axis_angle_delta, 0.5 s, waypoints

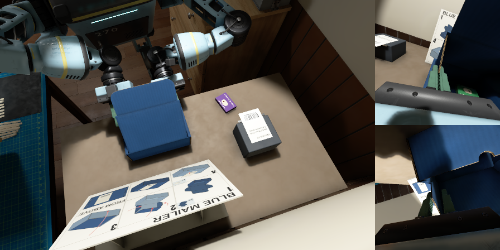R 547 -99 117, 90 -14 -42, 18 98 8, 22. L 567 82 101, 99 -4 -13, -3 -100 7, 2. Base. Camera 888 -14 735, -37 15 -92, 39 92 0

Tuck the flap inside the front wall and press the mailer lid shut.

right position: -3.4 -1.0 3.1; rotation: -0.58 0.36 0.73 5.9; gripper: 6.2
left position: 0.1 0.0 -0.1; rotation: 0.37 0.85 0.38 0.3; gripper: 0.4
base: 0.0 0.0 0.0
